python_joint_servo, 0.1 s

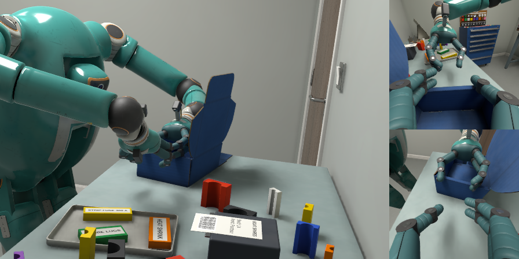R joints 70 68 -68 85 143 -67 -11, 463 -166 78, -19 79 -58, 93 33 15, 40, tips 0 -29 146, 12 28 147, -12 28 147. L joints 60 42 -61 99 123 -26 20, 445 -93 86, 5 -97 -25, -99 -3 -11, 64, tips 0 40 145, 12 -40 146, -12 -41 147. Torso joints 474. Base. Camera 1015 -1120 393, -41 89 -21, 89 44 9
right.servo_j([1.221, 1.184, -1.189, 1.479, 2.492, -1.175, -0.195])
right.gripper.move(0.040)
right.move_thumb(0.000, -0.029, 0.146)
right.move_index(0.012, 0.028, 0.147)
right.move_middle(-0.012, 0.028, 0.147)
left.servo_j([1.049, 0.736, -1.058, 1.724, 2.141, -0.449, 0.353])
left.gripper.move(0.064)
left.move_thumb(0.000, 0.040, 0.145)
left.move_index(0.012, -0.040, 0.146)
left.move_middle(-0.012, -0.041, 0.147)
torso.move(0.474)
base.move(0.000, 0.000, 0.000)

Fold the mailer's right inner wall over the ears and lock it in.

right.servo_j([1.143, 1.175, -1.132, 1.476, 2.539, -1.126, -0.128])
right.move_middle(-0.012, 0.027, 0.147)
left.servo_j([1.023, 0.725, -1.054, 1.701, 2.137, -0.459, 0.317])
left.move_thumb(0.000, 0.041, 0.145)
left.move_middle(-0.012, -0.040, 0.146)
torso.move(0.472)
